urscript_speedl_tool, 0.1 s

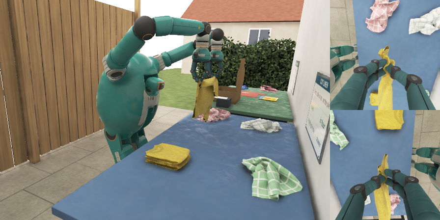R 178 133 1116, 1 100 0, -90 0 44, 0, tips 0 -7 146, 12 6 147, -12 6 147. L 302 137 1357, 2 100 1, 89 -1 -46, 0, tips 0 9 146, 12 -3 148, -12 -3 146. Base. Camera 1290, 1 26 97, 100 -4 0

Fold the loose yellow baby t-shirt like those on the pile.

speedl(in_tool([0.005, 0.100, 0.000, 0.00, 0.00, 0.00]), a=5) # right
rq_move(254) # right
set_thumb([0.000, 0.000, 0.000]) # right
set_index([0.000, 0.000, 0.000]) # right
set_middle([0.000, 0.000, 0.000]) # right
speedl(in_tool([-0.007, -0.100, -0.001, 0.00, 0.00, 0.00]), a=5) # left
rq_move(255) # left
set_thumb([0.000, 0.000, 0.000]) # left
set_index([0.000, 0.000, 0.000]) # left
set_middle([0.000, 0.000, 0.000]) # left
set_base([0.000, 0.000, 0.00])
